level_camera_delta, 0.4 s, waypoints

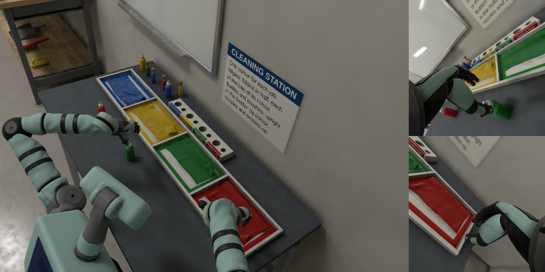R 165 914 568, 2 100 5, 81 -4 58, 27, tips 13 19 104, 18 59 105, 3 59 105. L -230 926 961, 7 99 15, -42 17 -89, 59, tips 13 -3 104, 18 -75 105, 4 -75 105. Base. Camera 1066, 5 68 73, 100 -7 0

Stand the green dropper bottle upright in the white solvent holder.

R501501501500500500499t500500500i500500500m500500500 L483502510500498500500t500500500i500500500m500500500 B500500500
